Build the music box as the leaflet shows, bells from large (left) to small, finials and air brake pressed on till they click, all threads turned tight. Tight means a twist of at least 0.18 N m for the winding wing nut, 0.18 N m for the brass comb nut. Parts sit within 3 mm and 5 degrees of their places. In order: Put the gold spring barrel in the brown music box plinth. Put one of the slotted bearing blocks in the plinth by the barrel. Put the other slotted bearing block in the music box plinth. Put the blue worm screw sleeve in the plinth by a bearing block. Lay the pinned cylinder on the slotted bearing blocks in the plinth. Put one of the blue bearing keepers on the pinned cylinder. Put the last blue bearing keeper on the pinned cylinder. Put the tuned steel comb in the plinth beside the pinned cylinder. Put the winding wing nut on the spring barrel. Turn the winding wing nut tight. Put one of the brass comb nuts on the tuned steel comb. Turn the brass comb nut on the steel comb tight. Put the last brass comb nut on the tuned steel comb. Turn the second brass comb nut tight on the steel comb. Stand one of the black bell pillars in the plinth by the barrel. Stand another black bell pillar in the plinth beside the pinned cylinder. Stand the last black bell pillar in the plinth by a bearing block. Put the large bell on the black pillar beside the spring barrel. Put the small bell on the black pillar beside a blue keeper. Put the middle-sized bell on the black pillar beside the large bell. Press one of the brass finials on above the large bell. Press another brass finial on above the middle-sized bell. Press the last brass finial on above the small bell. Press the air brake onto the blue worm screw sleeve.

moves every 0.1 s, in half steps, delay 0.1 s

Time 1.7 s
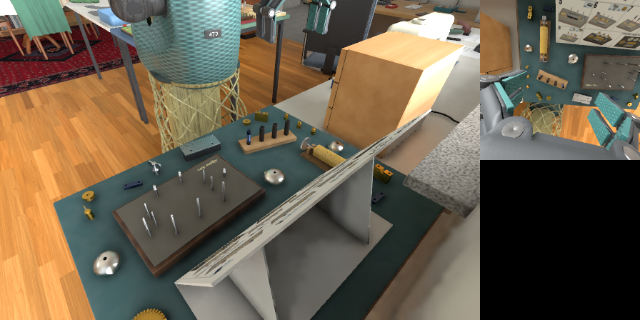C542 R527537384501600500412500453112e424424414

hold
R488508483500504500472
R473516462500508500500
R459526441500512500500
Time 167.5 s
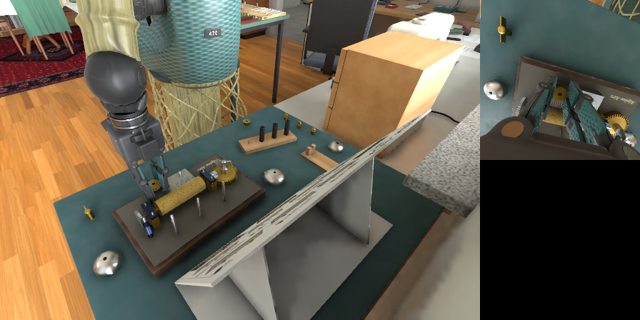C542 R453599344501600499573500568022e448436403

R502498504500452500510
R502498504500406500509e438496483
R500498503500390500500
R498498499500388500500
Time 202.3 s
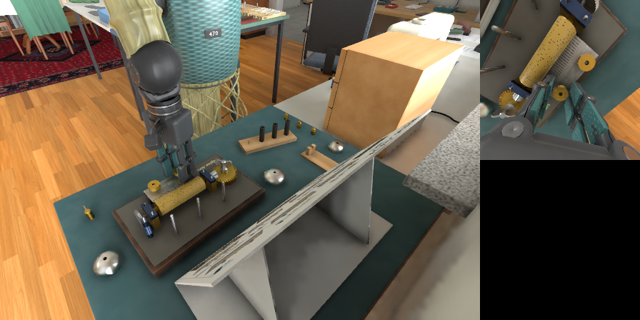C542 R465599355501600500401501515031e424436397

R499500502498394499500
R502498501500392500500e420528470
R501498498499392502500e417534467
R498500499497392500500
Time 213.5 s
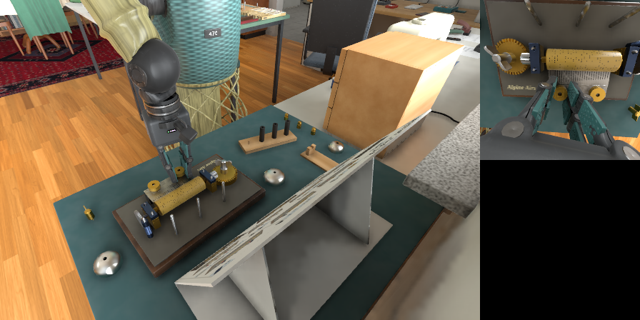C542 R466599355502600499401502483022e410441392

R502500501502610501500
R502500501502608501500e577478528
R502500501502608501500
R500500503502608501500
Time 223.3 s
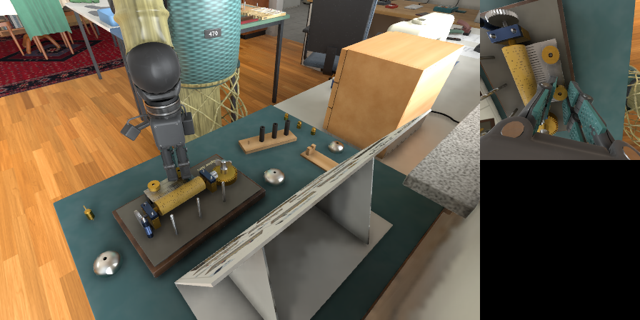C542 R465599355501600499480501598022e447434406

R502500501501522498500
R502500501501514498500
hold
R502500501500504500500
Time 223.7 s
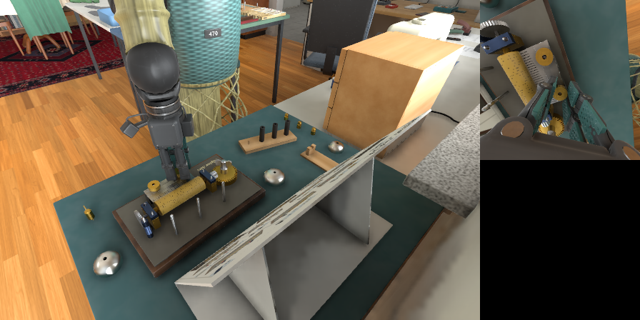C542 R465599355502600499491501600022e448434407

hold
R502500501500500500500
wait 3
R502500501500500500510
R502500501500500500509
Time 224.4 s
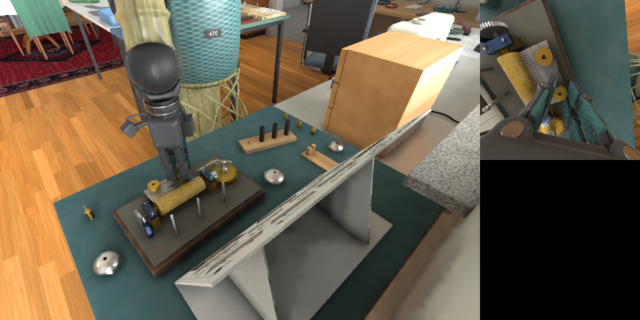C542 R465599355501600499492501600022e448434407

hold
hold
R498498499
R500482500
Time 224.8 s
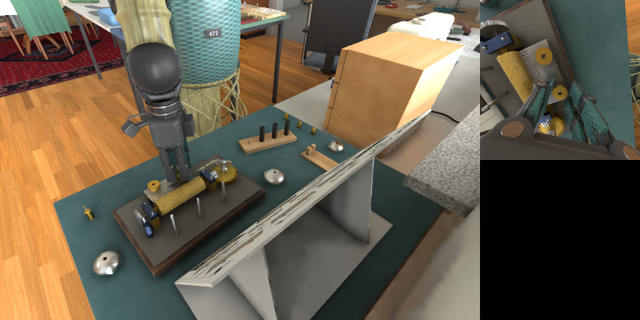C542 R466599355501600499492501600031e448434407

R503462502500500500506
R520446520500494500500
R541442541500486500500
R561458559500478500500
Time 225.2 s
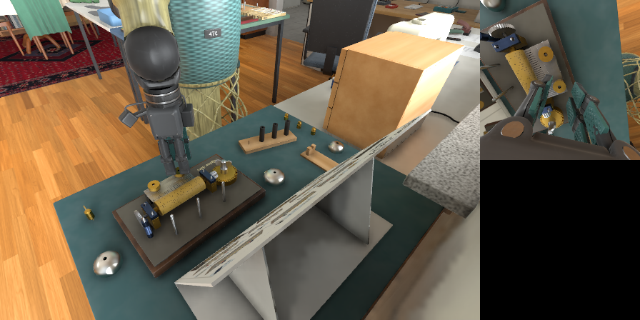C542 R468591358502600499489501599037e448427417

R573482570502472501500
R579496572500468503500e537490541
R579500575502468501500e535494537
R579500577501470498500e535496537
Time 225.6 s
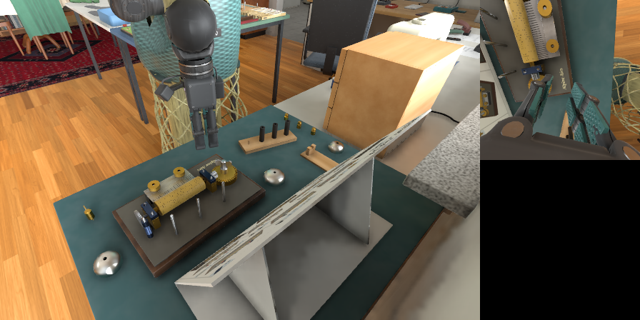C542 R487587375500600499465501594037e457424427

R581498576500470500500e535496537
R579500575502470501500e536498535
R579502575503468500500
R577508573503470500500
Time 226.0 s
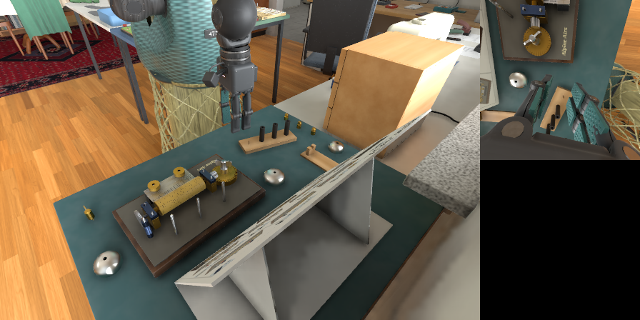C542 R505587391500600499444500583037e466424436

R574518571501472498500
R553530550501480498500
R529538524501490498500
R511534508501496498500
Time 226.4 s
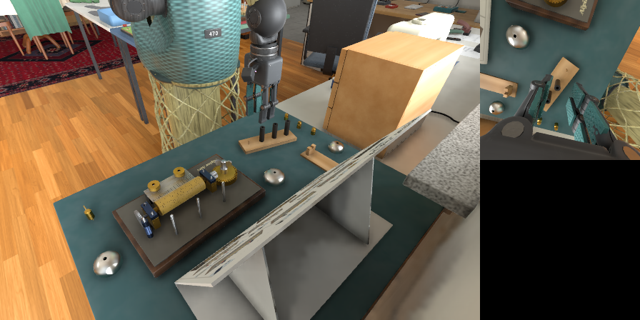C542 R516591402499600499432500574037e476427439

R502522501
R500510500
R500506500
hold
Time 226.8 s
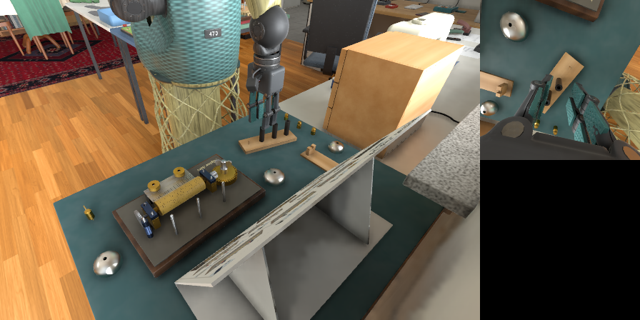C542 R517596403500600500431500573037e478429437

hold
hold
R501512498
R502524494e508518473
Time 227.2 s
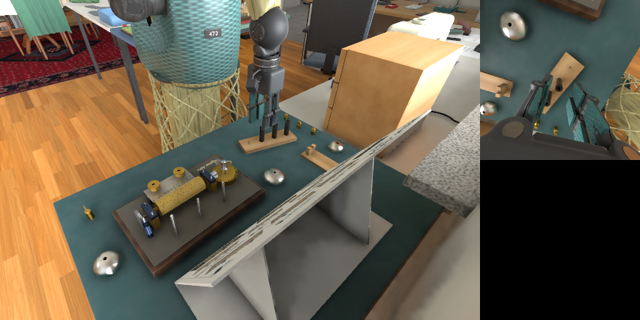C542 R517596403500600500432500573037e478430436

R501528496e505520466
R500526500e506516475
R500518500e508512486
R500510500e505508494
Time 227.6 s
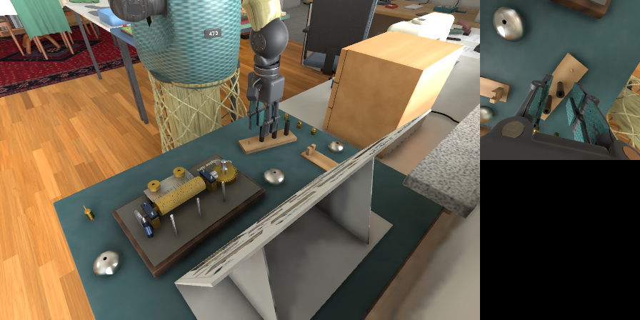C542 R517602402500600500432500573037e480434431

R500504500
hold
R499498502500500500463
hold
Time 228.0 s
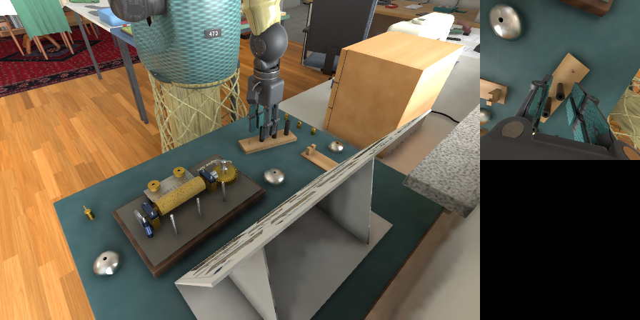C542 R517603402500600500432500573035e480434430

R500500500
hold
hold
hold
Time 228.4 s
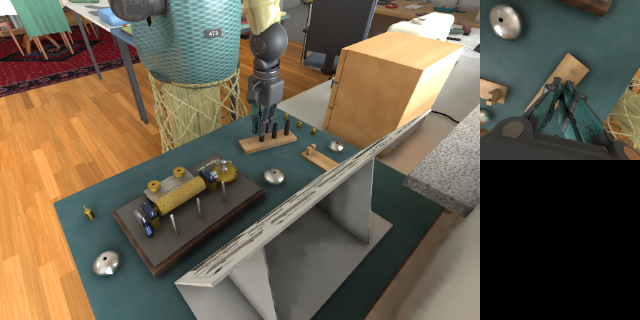C542 R517603402500600500432500573008e480434430

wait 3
R500502500
hold
hold
R500484500
R500464497
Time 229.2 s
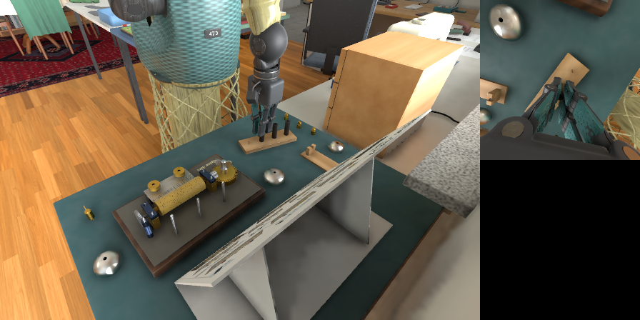C542 R517602402500600500432500573008e479433431

R494442488
R488432473
R477438445
R469452419e438484469
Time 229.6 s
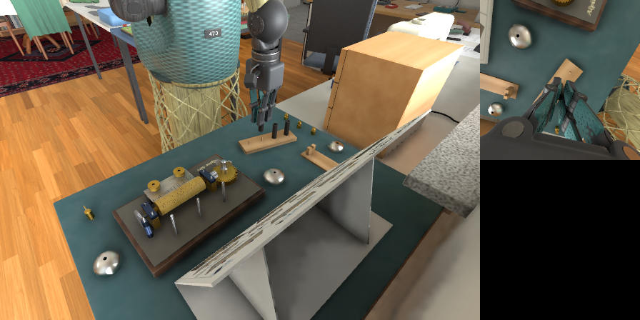C542 R513587393500600500431500573008e468426433

R464466405e442496454
R462476401
R460478400
R460478400498500499500
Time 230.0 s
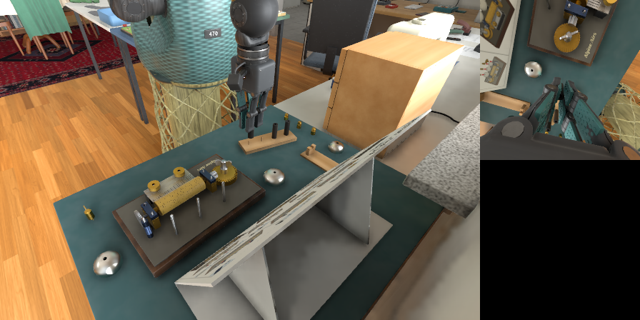C542 R505582374500600501432500573008e456426423

R460480400
R460480400e457512455
R462482401e458516456
R463488407e464520458
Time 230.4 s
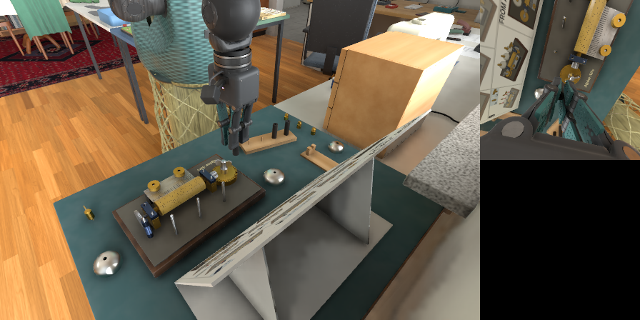C542 R495577349501600500432500573008e445429412

R473502432e481520466
R486516459
R495520484
R501516496
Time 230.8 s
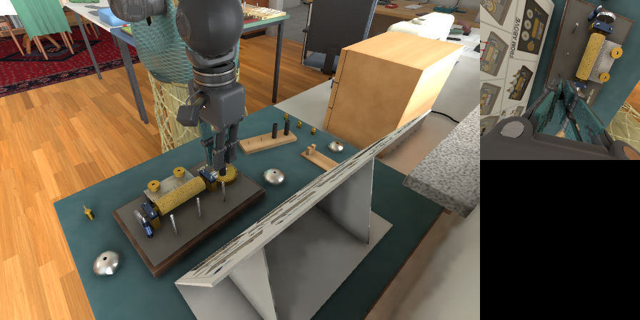C542 R492580340501600500432500573008e443433405

R500510500
R499506502
hold
R502500501
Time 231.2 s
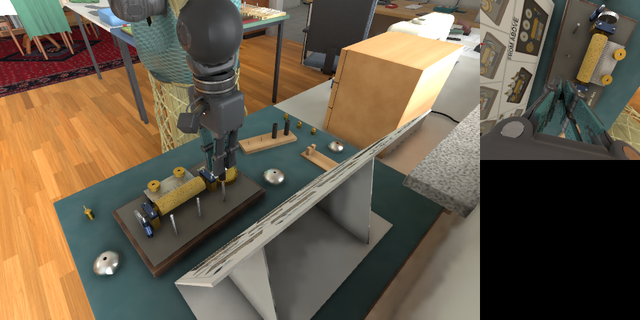C542 R492582341501600500432501573008e443434405

hold
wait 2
R501500498498502499500
R501502498
R501506498
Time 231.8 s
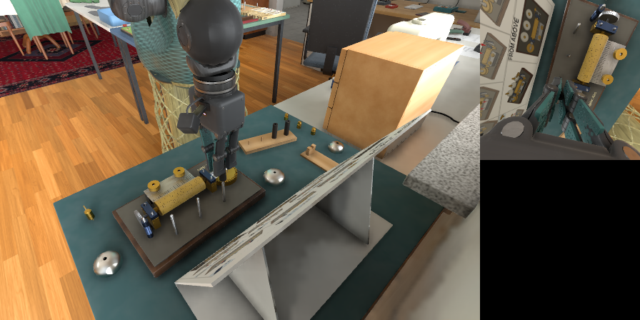C542 R492582340501600499432501574008e444434405

R500510500
R500510500
R502510501
R502510501
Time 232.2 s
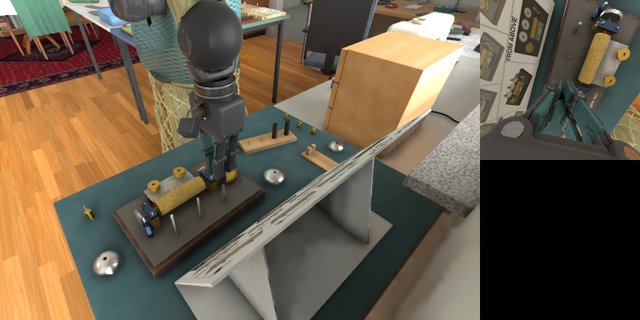C542 R492584340501600499432501574008e444435404

R500510500
R501512498
R501512498
R500512500
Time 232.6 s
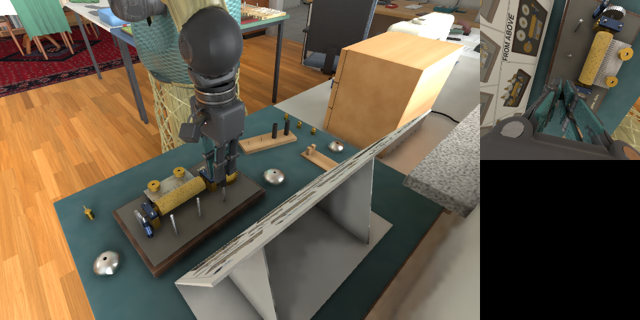C542 R492587340501600499432501574008e445436403

R500510500
R501510498
R501510498
R500510500
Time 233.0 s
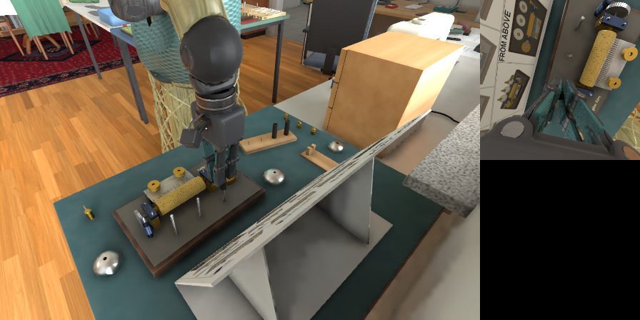C542 R492589340501600500432501574008e446437401

R500512500
R501512498
R501510498
R500510500
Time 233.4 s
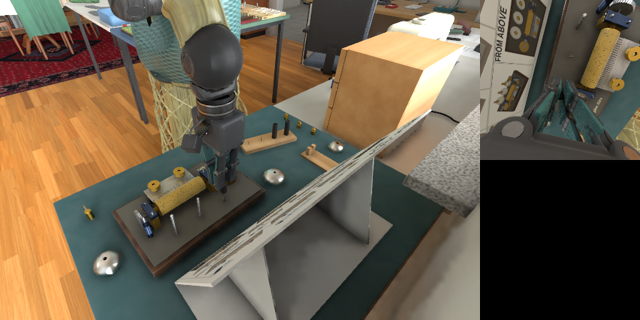C542 R492591340501600499432501574008e447439400

R500512500
R501512498
R501510498
R501508498
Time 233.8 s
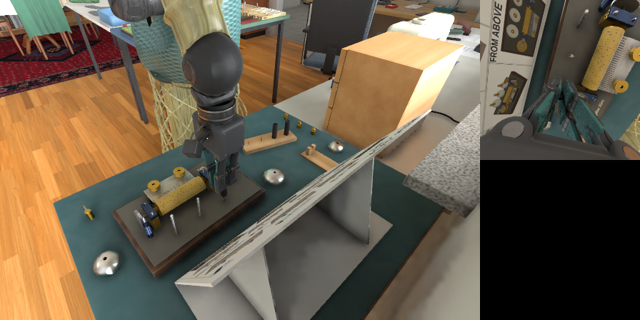C542 R492594340501600499432501573008e448440399

R501510498
R501512498
R500512500
R501512498
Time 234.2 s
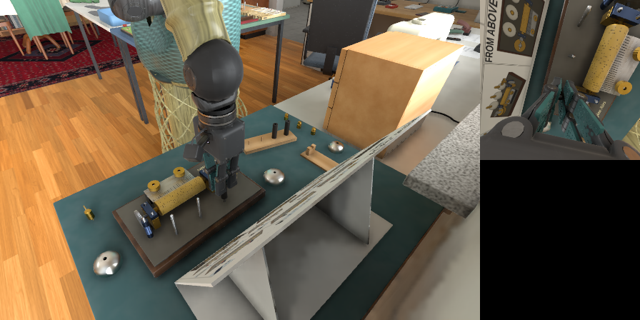C542 R492596340501600499432502573008e449441399

R501510498
R501510498
R501512498
R501512498
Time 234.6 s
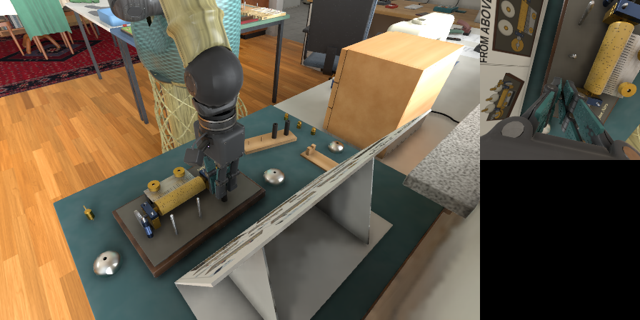C542 R492599340501600499432501574008e450443397

R501510498
hold
hold
R500500500
hold
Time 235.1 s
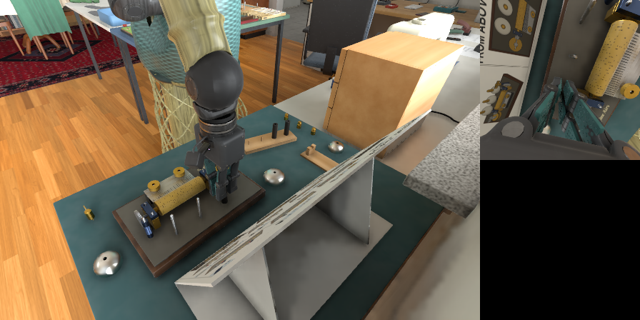C542 R492599340501600499432501573008e450443397

hold
hold
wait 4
R500500500500500500511
hold
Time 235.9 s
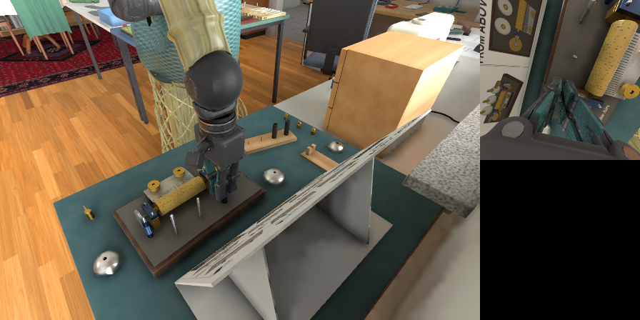C542 R492599340501600499432501573010e450443397

hold
hold
R502496501
R500482500
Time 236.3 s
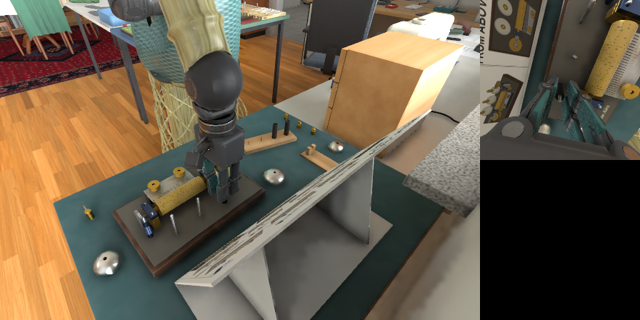C542 R492599340501600499432501574019e450443397

R502466501500500500518
R506452509
R512448527
R528460556
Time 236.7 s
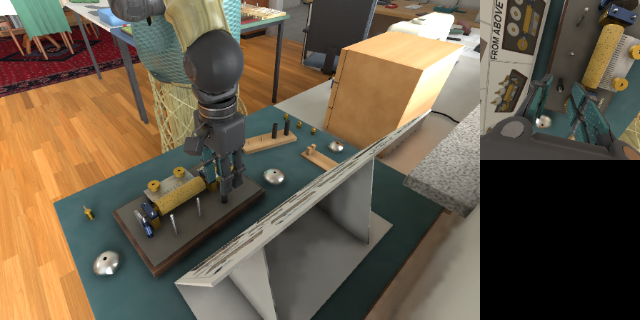C542 R493590343501600499432502574037e448437403

R542478584
R549490595e537476553
R550496596502500501500e539480552
R548500596e543484553
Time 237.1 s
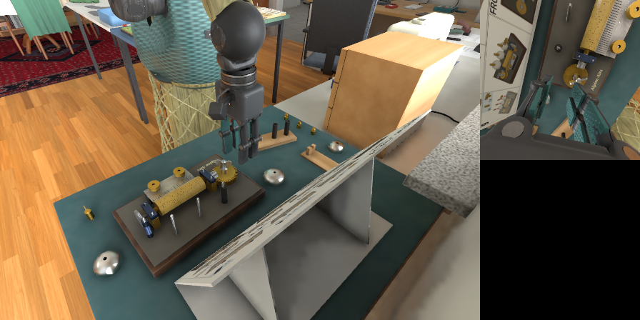C542 R503587362501600499432501573037e457431415

R548500596e542484554
R549500597502500501500e540486553
R551500596e539488555
R549500595e538490556
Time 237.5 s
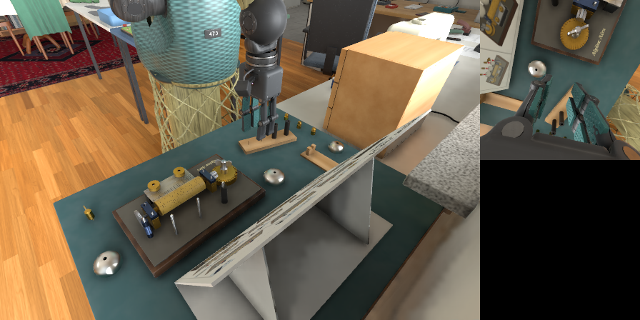C542 R516587386500600499432501574037e467428429

R548502596e538492556
R547510593e541500549
R541522581e534508528
R527532550e522516494
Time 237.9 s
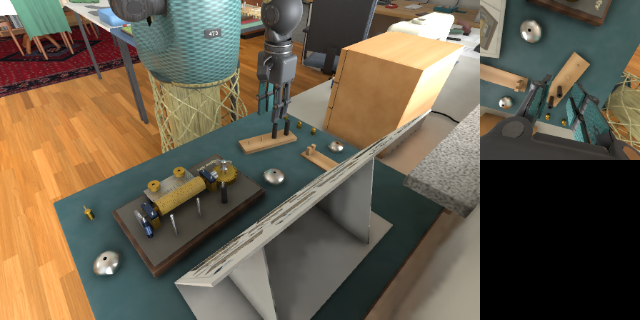C542 R525590405500600499432500574037e476427440

R513538522e513522470
R504530505e505518466
R502518501e501512476
R500508500500500500500e500506487
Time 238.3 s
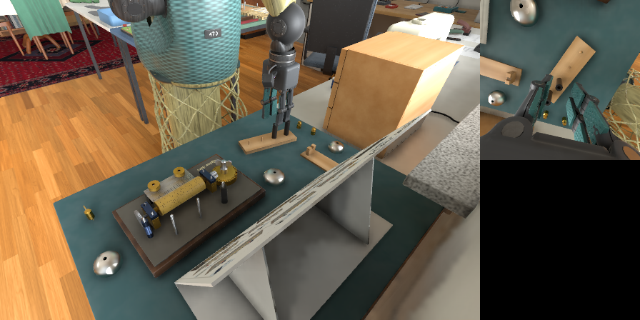C542 R526595406500600500432500574037e478431435

R499504502e500504493
R500502500
hold
hold
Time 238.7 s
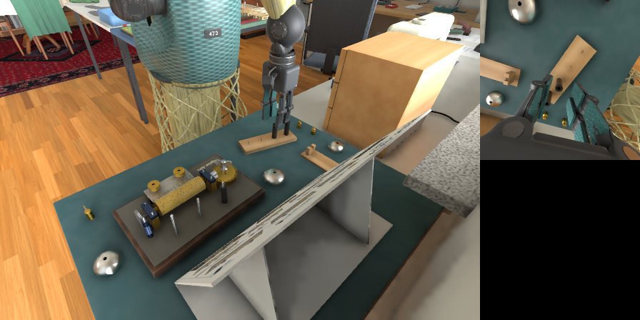C542 R526596407500600500432500574037e478431434

R500502500
R501512498
R502522494
R501526496
R500524500e510516483
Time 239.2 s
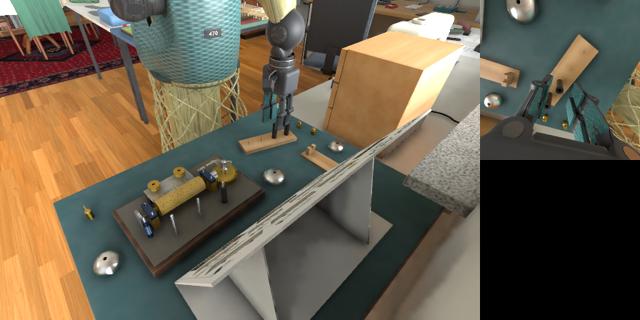C542 R526600406500600500432500574037e481434432

R500516500e503512482
R500510500e500508487
R500506500e500506493
Re500502497
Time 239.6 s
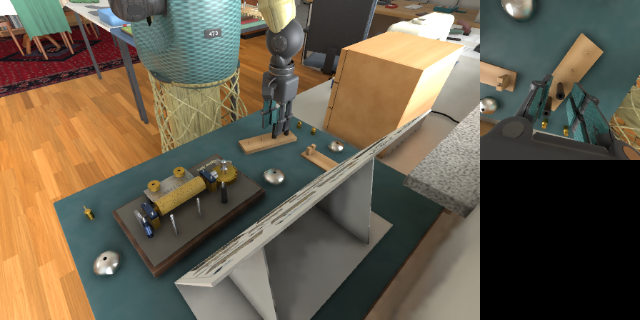C542 R526603406500600500432500574037e481436429

hold
R500500500500500500463
hold
hold
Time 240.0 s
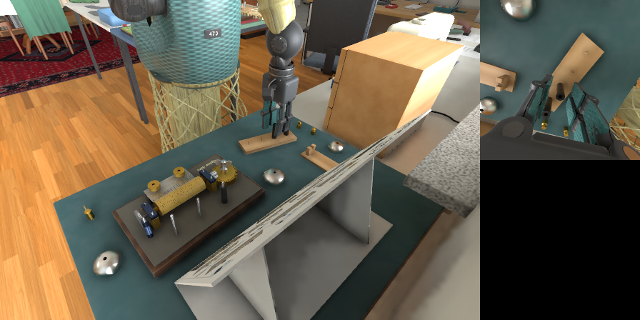C542 R527603406500600500432500574011e481436429

hold
hold
hold
R499482502
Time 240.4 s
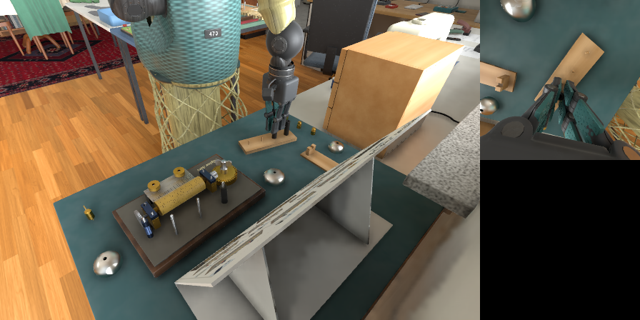C542 R527603406500600500432500574008e481436429

R498462499
R493444490
R485434476
R469440449e430470483
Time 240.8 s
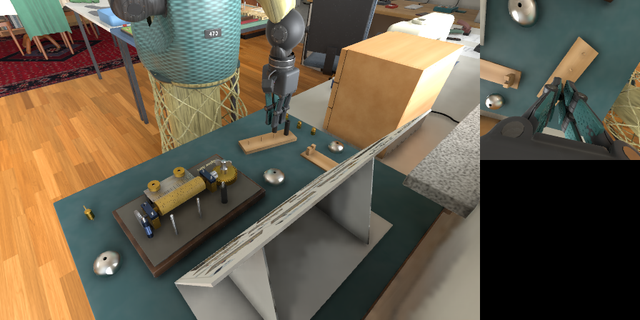C542 R525592403500600500432500574008e473429432

R455456423e428482463
R447472410e433494452
R446482409e441500453
R446486409e445502456
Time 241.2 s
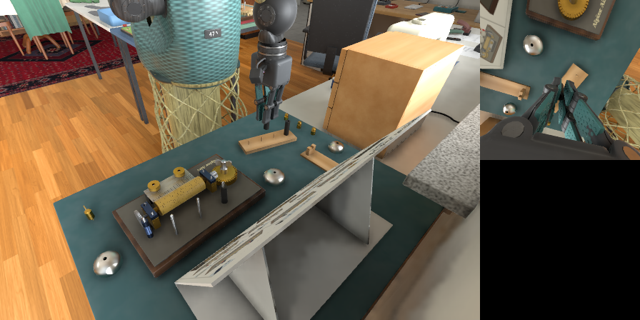C542 R514585385501600501432500574008e457427421

R444486408e446506459
R443486407e444506458
R444486405
R447484407498500499500
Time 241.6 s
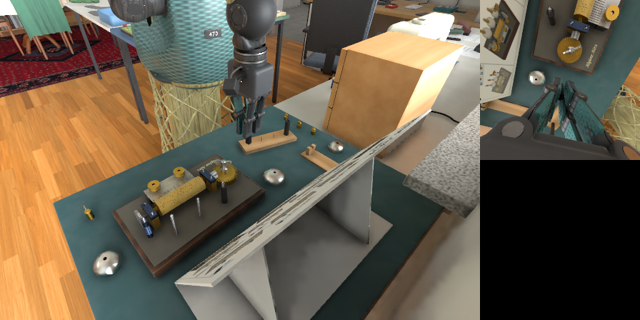C542 R503582367500600500432500574008e444429411

R447484410
R444484408e447516465
R444486408e448518463
R446490409e452522464
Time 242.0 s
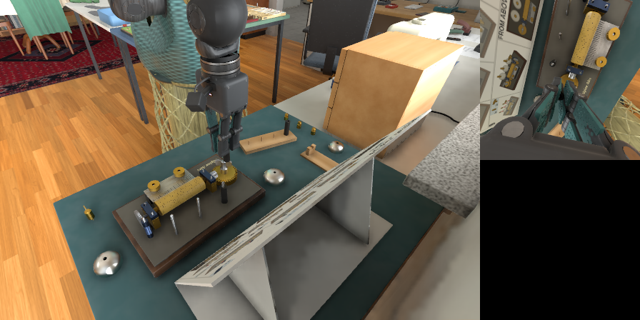C542 R490578346501600500432501574008e431432403

R451494415e459524464
R464506438e474522471
R479520464
R492522487
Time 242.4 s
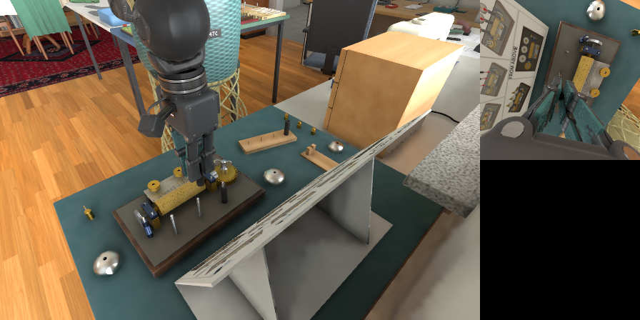C542 R480579330501600500432500574008e424438396

R500516497
R502510501
hold
R502502501
